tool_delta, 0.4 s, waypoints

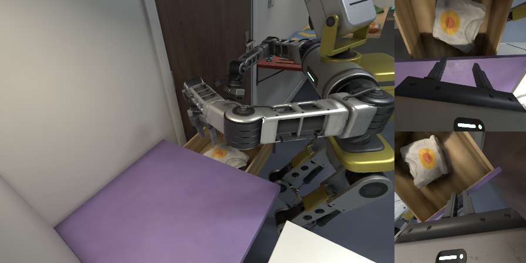R 81 551 904, -24 93 -28, -45 15 88, 13. L -32 501 654, 10 99 -7, 64 -12 -76, 61. Base. Camera 719, -9 58 81, 99 15 0

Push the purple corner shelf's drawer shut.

R463542520503501508496 L488528484500500500510 B500500500
